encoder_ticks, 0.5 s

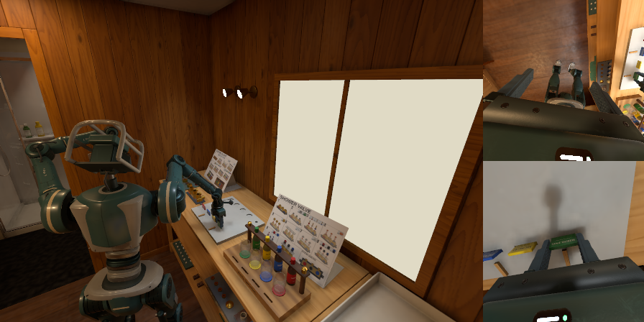R joints 105 -7 132 112 -88 -46 -34, 340 -434 48, 2 -3 -100, -92 -39 0, 49. L joints 136 30 -104 94 -50 98 -118, 400 116 435, 0 0 -100, 0 -100 0, 110. Torso joints 467. Base. Camera -835 -391 893, 93 -15 -34, -16 -99 0
3244,1970,3554,3324,1041,1529,1664,49,3598,2393,861,3118,1477,3162,700,110,467,0,0,2048

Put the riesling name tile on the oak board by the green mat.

3303,1948,3522,3356,977,1503,1695,40,3598,2392,861,3117,1478,3162,700,110,467,0,0,2048
